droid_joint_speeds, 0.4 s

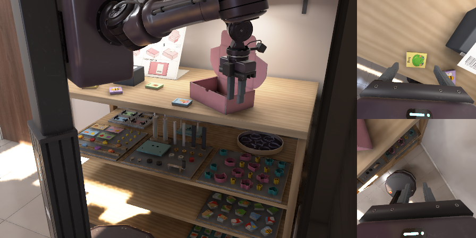R joints 132 67 -128 127 -83 13 -35, 378 -290 149, 1 -1 -100, 0 -100 1, 32. L joints 65 128 -83 128 -70 4 -34, 190 500 79, 0 0 -100, 81 -58 0, 94. Torso joints 733. Base. Camera -309 -1004 506, 51 76 -40, 83 -55 0

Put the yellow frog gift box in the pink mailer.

[0.00, 0.00, 0.00, 0.00, 0.00, 0.00, 0.00, 0.71, -0.09, -0.16, -0.44, -0.09, 0.44, -0.28, -0.05, 0.14, 0.000, 0.000, 0.000, 0.000]
